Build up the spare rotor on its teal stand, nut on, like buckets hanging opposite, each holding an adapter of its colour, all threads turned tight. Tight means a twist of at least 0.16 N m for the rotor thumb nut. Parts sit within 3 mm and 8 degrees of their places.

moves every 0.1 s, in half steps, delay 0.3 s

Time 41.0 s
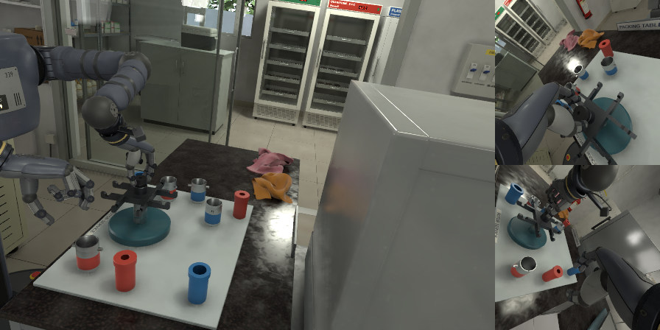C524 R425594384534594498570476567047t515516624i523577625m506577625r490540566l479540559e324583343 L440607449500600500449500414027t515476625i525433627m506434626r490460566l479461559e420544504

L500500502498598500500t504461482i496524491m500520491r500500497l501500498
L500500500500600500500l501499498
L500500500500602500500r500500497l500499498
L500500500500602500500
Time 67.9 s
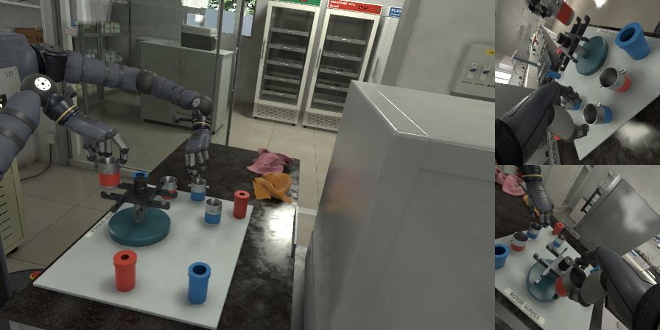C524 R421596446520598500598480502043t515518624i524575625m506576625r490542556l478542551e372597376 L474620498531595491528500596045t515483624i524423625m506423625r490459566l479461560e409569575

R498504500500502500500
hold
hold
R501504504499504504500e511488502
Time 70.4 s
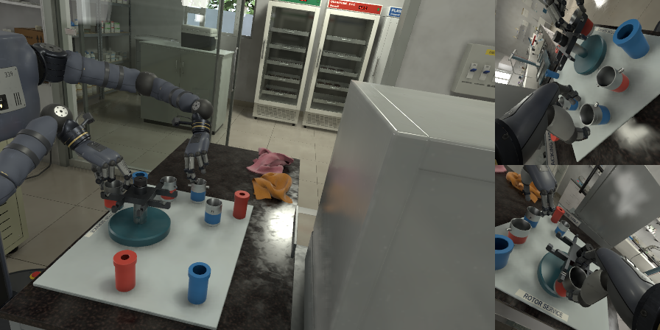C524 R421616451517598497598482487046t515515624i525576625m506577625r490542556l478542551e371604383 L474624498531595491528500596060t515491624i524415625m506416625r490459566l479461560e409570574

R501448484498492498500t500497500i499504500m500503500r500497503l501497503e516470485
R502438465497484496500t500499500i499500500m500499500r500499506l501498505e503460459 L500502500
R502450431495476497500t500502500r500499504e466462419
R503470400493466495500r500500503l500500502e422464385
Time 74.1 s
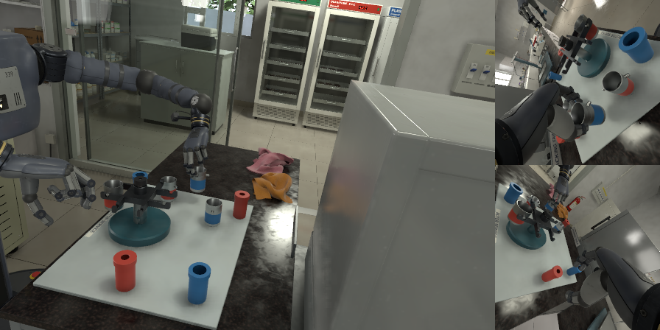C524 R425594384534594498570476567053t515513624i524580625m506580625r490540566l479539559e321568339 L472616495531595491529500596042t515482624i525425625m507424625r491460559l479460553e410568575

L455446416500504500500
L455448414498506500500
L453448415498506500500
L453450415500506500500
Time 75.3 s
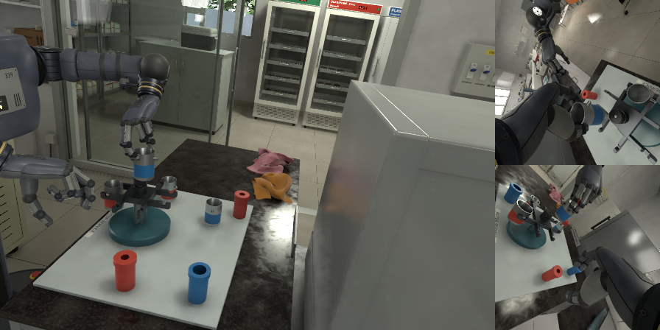C524 R425594383534594498570476567053t515513624i524580625m506580625r490540566l479539559e321568338 L443584439530595487540500592042t515482624i525425625m507424625r490458556l478459551e423551544

L497542492t506457483m498523492r500499499
L498528498
hold
hold
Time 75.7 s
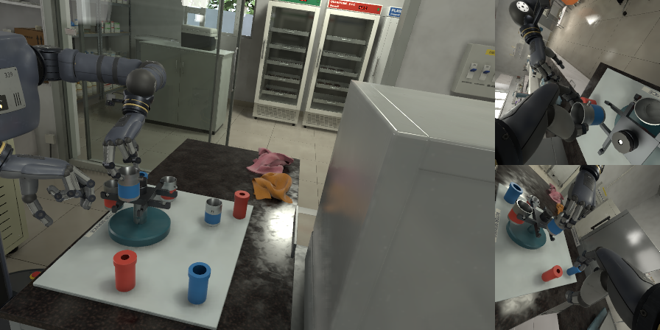C524 R425594383534594498570476567053t515513624i524580625m506580625r490540566l479539559e321568339 L438594430529595487541500591042t515482624i525425625m507424625r490458556l478459551e424554535

hold
hold
L500504502500500498500
L500508502502500498500
L500514502t502457483m500521492
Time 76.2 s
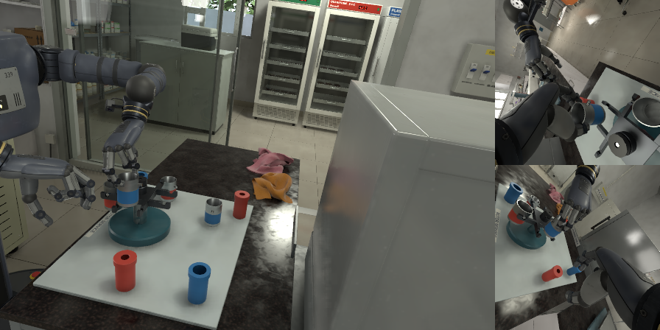C524 R425594383534594498570476567053t515513624i524580625m506580625r490540566l479539559e321568339 L438597430529595487541500591042t517482624i524425625m505425625r490457556l478459551e424556535

L500520500
L498532500
L498542502
L500548502
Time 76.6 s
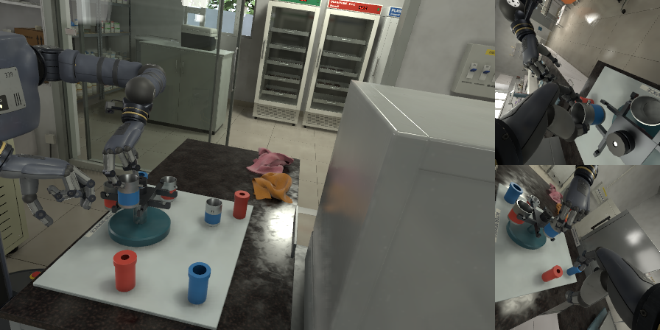C524 R425594384534594498570476567053t515513624i524580625m506580625r490540566l479539559e321568339 L438599430530594487541499591042t517482624i524425625m505425625r490457556l478459551e424556535

L500546500
L500536500
L500522500
L498516500
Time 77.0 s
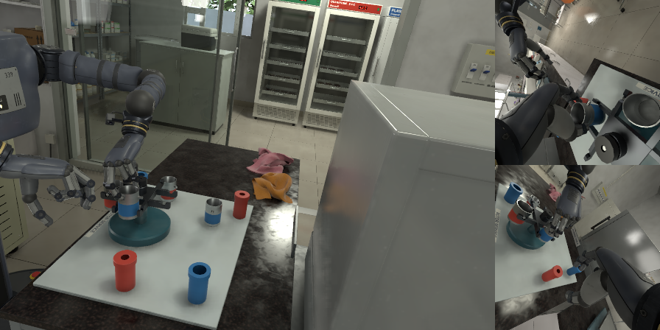C524 R425594384534594498570476567053t515513624i524580625m506580625r490540566l479539559e321568339 L438608430530594487541499591042t516482624i524425625m506424625r490457556l478459551e424562535

L498514500e500498500
Le500496500
hold
hold
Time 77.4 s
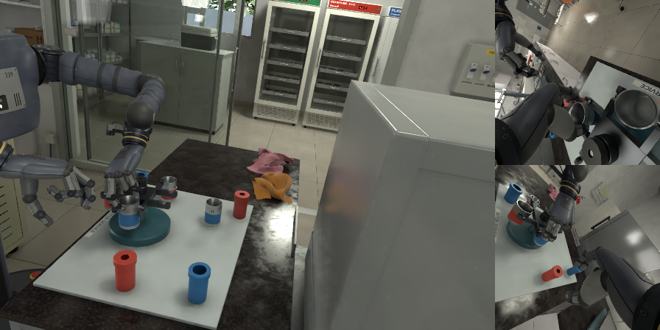C524 R425594384534594498570476567053t515513624i524580625m506580625r490540566l479539559e321568339 L438614430530594487541499591042t516482624i524425625m506424625r490457556l478459551e423565535

hold
L500500500t501466490i498518496m500517495
Lt500488498i499506499m500506499
Lt500501500i500499500m500499500
Lt501502500i500498500m500498500
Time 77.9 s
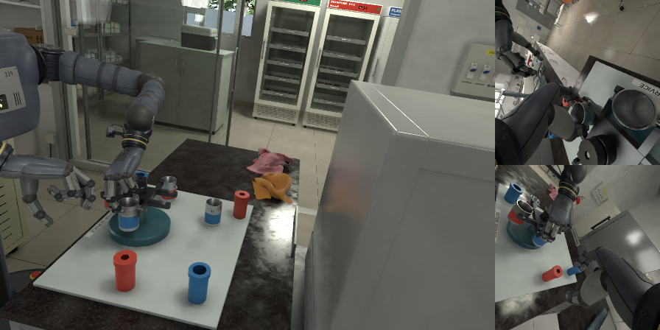C524 R425594384534594498570476567053t515513624i524580625m506580625r490540566l479539559e320568339 L438615430530594487541499591042t516482624i524425625m506424625r490457556l478459551e423565535

Lt501502500i500497500m500497500
Lt500503500i500496500m500496500
Lt499506500i500495500m500495500r500500503l500500503
Lt499505500i500497500m500498500r500501504l500501503
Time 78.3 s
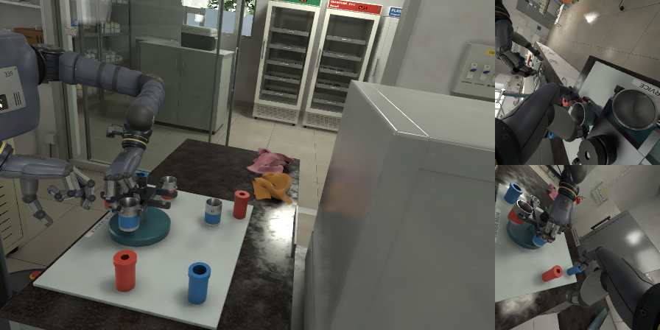C524 R425594384534594498570476567053t515513624i524580625m506580625r490540566l479539559e320568339 L438615430530594487541499591047t516485625i524423625m506423625r490457556l478459551e423565535

L500496502i499500500m500501500r500502507l501502506
L500482502t499502500r500501504l500501504
L503464504500496500500i500501500r500499503
L514446510494480501500t500499500r500500502l500500502
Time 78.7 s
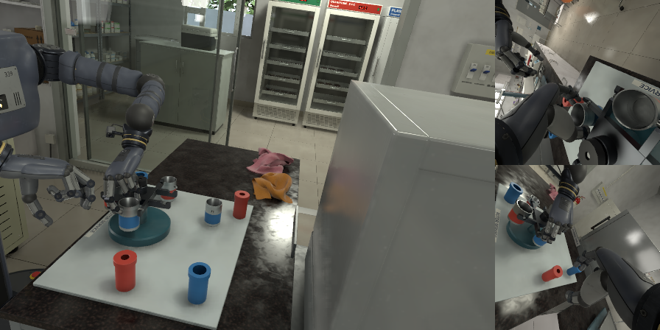C524 R425594383534594498570476567053t515513624i524580625m506580625r490540566l479539559e320568338 L438615430530594487542499591054t515487625i524419625m506418625r490458558l478459553e423565535

L528438520490462504500t500498500r500500502
L546456533487448506500
L560482543483440507500t500498500r500501501l501500501
L563502546483438507500r500501501e492500546
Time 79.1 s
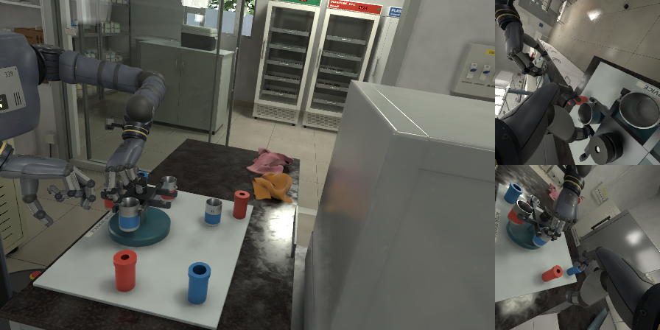C524 R425594383534594498570476567053t515513624i524580625m506580625r490540566l479539559e320568338 L439608431531594488535500594054t515489625i524419625m506420626r490458563l478460557e424561537

L560512543485438507500r500501501e492510536
L557514539485438505500l500501501
L553516538483438505500r500500501
L553518540483438505500
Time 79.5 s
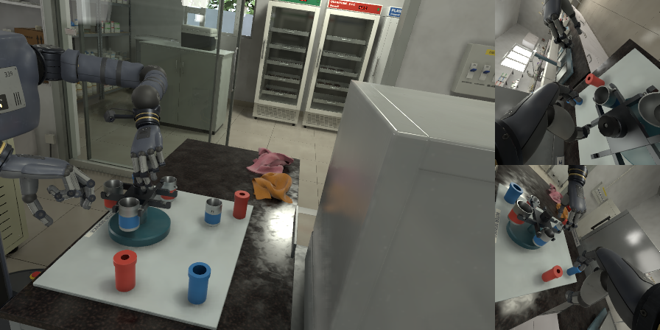C524 R425594384534594498570476567053t515513624i524580625m506580625r490540566l479539559e320568339 L451602440531595490492512599052t515487625i524420625m506420626r490459565l479460559e422559547

L555518539484438503500
L557516539484438503500
L555518537484438503500e498528488
L557520539484438503500e499524484
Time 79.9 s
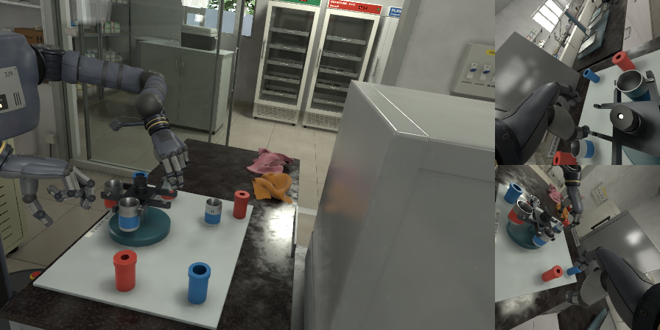C524 R425594384534594498570476567053t515513624i524580625m506580625r490540566l479539559e320568339 L464606449531595493448523582052t515487625i524420625m506420626r490460566l479461560e421566551

L560518543484438501500e500524478
L562520544486442500500e500522478
L555524539488450500500
L539528528492464499500
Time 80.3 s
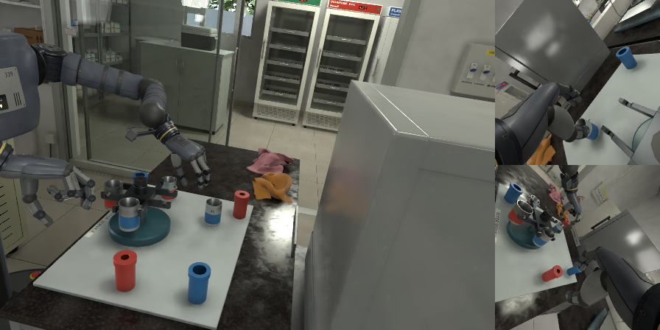C524 R425594384534594498570476567053t515513624i524580625m506580625r490540566l479539559e320568338 L476610457531595496416529546052t515487625i524420625m506420626r490460566l479461560e420572549

L523526516494476499500
L509518507498488500500
L502506502500496500500
hold
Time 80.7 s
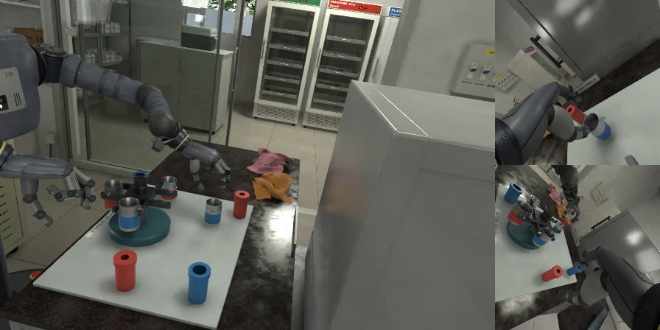C524 R425594384534594498570476567053t515513624i524580625m506580625r490540566l479539559e321568339 L488615466531595499405531509052t515487625i524420625m506420626r490460566l479461560e420577545

hold
L500510500t500505500i500495500m500494500
L500524500500502500500
L500536500
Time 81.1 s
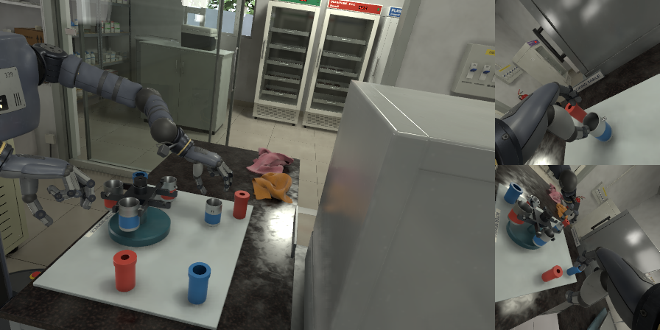C524 R425594384534594498570476567053t515513624i524580625m506580625r490540566l479539559e321568339 L490617467531595499405531503052t515487625i524420625m506420626r490460566l479461560e419579543

L500542500500502500500t500502500
L500542500
L498538500e496510499
L500528500
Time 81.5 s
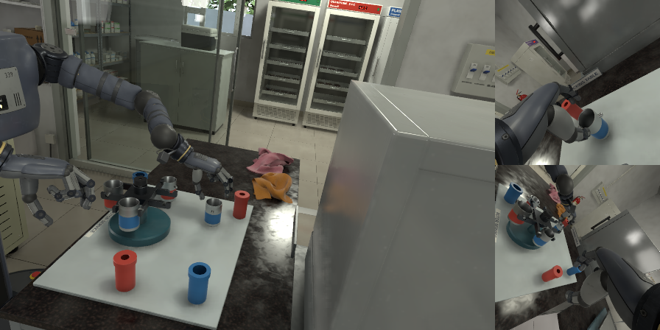C524 R425594384534594498570476567053t515513624i524580625m506580625r490540566l479539559e321568339 L490623467531595499405531504062t515491625i524415626m506414625r490460566l479461560e419581543

L500518500
hold
L500502502
hold
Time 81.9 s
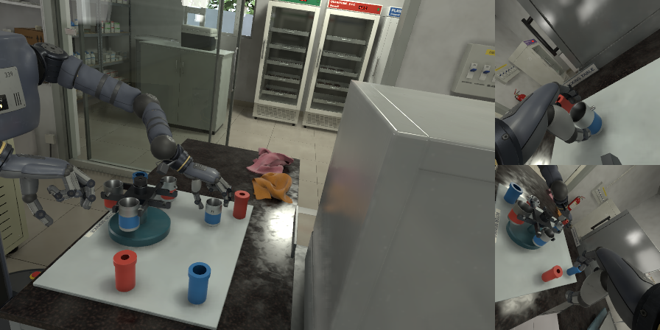C524 R425594384534594498570476567053t515513624i524580625m506580625r490540566l479539559e321568339 L490631467531595499405531504062t515492625i524415625m506414625r490460566l479461560e418584542

hold
Lt500496500i500504500m500504500
Lt500488500i500512500m500512500
Li500512500m500512500
Lt500490500i500512500m500512500
Lt501493499i499503499m500503499l500500499
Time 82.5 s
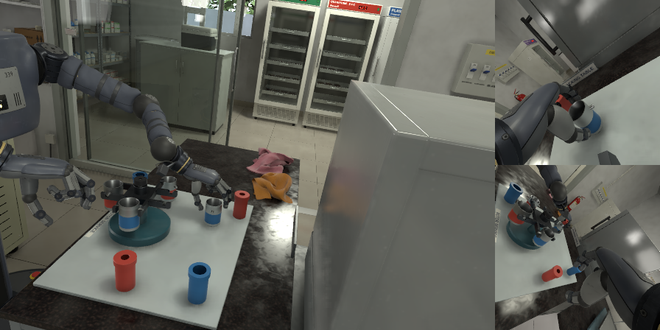C524 R425594384534594498570476567053t515513624i524580625m506580625r490540566l479539559e320568339 L490632467531595499405531504061t515491625i524415626m506415626r490460566l479461560e417585542

Lt502475495i498510498m500509497r500500497l501499498
Lt504459487i498517495m500516493l501500497
Lt504456485i498521495m500519493r500500497l501500497
L500498500t504455484i497524494m500522492r500500497l501500497
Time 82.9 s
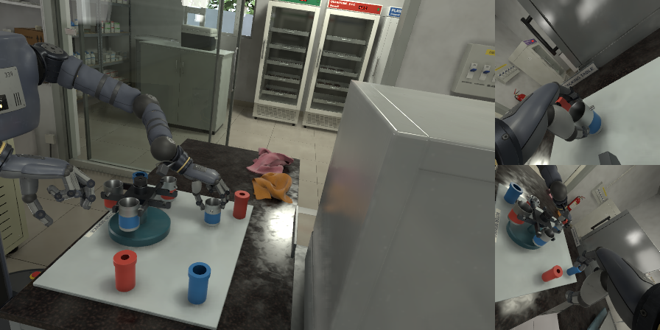C524 R425594384534594498570476567053t515513624i524580625m506580625r490540566l479539559e320568339 L490631467531595499405531504047t515487625i524424626m506424626r490460566l479461560e418584542

L500486500t504456484r500500497
L500472500500502500500i497524494r500500497l500500498
L498454500502510502500m499520493r500500497l500500498
L492438501503522504500
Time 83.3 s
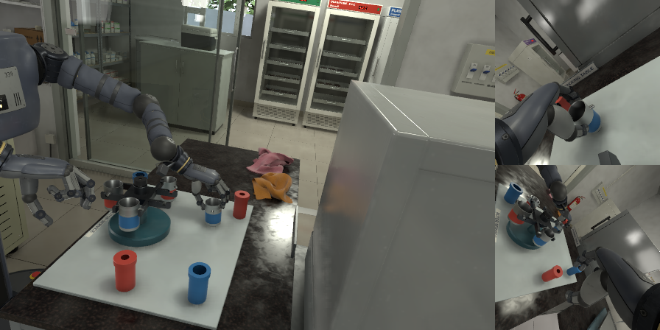C524 R425594384534594498570476567053t515513624i524580625m506580625r490540566l479539559e320568339 L490631467531595499405531504044t515483624i524424625m506424625r490460562l479461556e418584542

L480428501503536506500r500499497l500499498
L466428504505548507500e501448555
L454434504506554509500e496446560
L448446503506556509500e491454556
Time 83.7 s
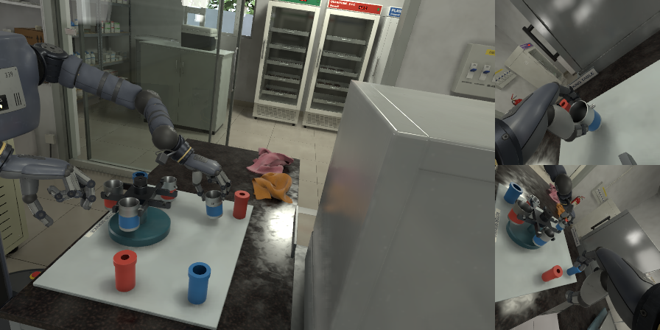C524 R425594383534594498570476567053t515513624i524580625m506580625r490540566l479539559e320568339 L489622467530595497405530512042t514482624i524424625m506425625r490460559l479461554e418580546

L443456501503558508500t506457484r499499499l500499499
L440462502501560506500
L440466504501560506500
L438470504499560504500r500498499l500499499
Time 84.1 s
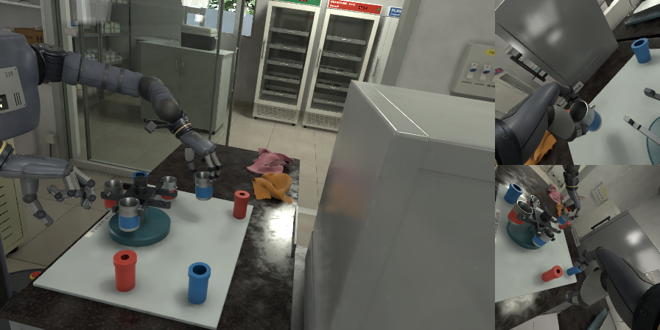C524 R425594384534594498570476567053t515513624i524580625m506580625r490540566l479539559e320568339 L479608467522597492416523549042t514482624i524424625m506425625r491459557l479460552e418569558

L436474503497558505500
L436474503497558505500
L434474503496558503500
L432478503494556501500
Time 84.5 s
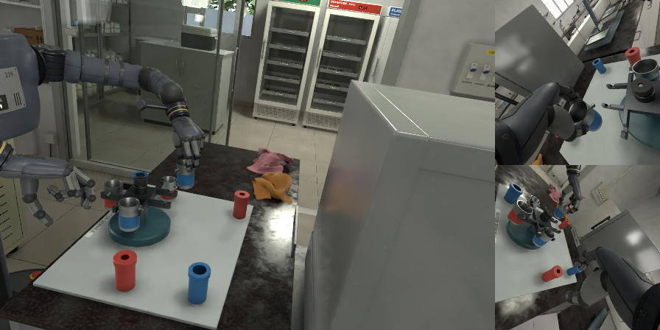C524 R425594384534594498570476567053t515513624i524580625m506580625r490540566l479539559e320568339 L466601468513598485445520581042t515483624i524424625m506426625r490458556l478459551e414564568

L434490503494548501500
L441502502494538501500
L462516500496528501500
L482524501498518500500e498510500
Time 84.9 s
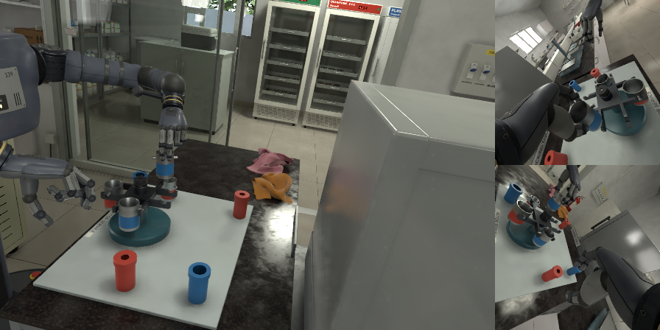C524 R425594384534594498570476567053t515513624i524580625m506580625r490540566l479539559e320568339 L451595468504597478484522596042t515483624i524424625m506426625r490457556l478458550e412565572

L494516499
L500504500500502502500
hold
hold
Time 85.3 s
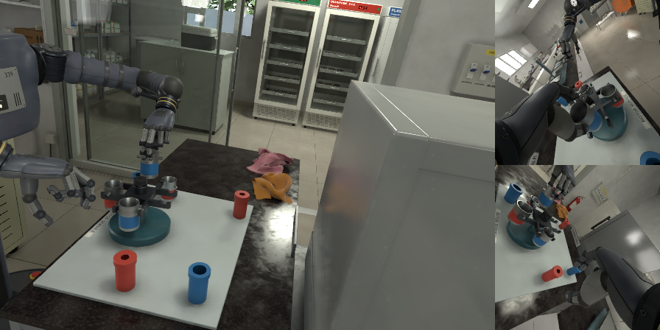C524 R425594384534594498570476567053t515513624i524580625m506580625r490540566l479539559e321568339 L441598468499597475506525597042t515483624i524424625m506426625r490457556l478458550e411568573

L504504497511508502500
L507508493521514503500
L505512493516510501500
L502520498506502501500
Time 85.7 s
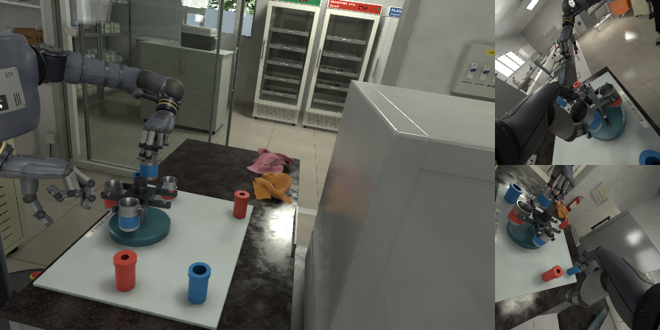C524 R425594384534594498570476567053t515513624i524580625m506580625r490540566l479539559e321568339 L441598468498597475507525597042t515483624i524424625m506426625r490457556l478458550e411568573

L498532502
L498542502
L500548502
L502546498
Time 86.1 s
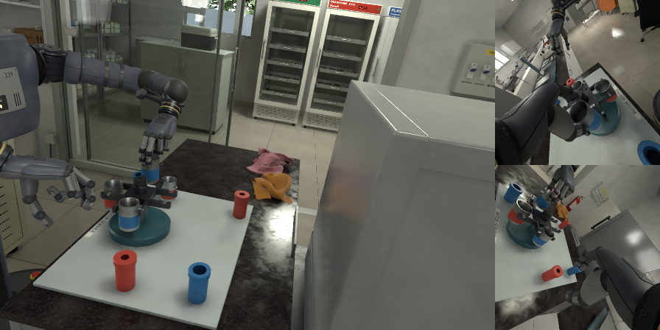C524 R425594383534594498570476567053t515513624i524580625m506580625r490540566l479539559e321568339 L442602468495599486513515598042t515483624i524424625m506426625r490457556l478458550e414567567

L500536498
L498522500
L498516502
L500512502
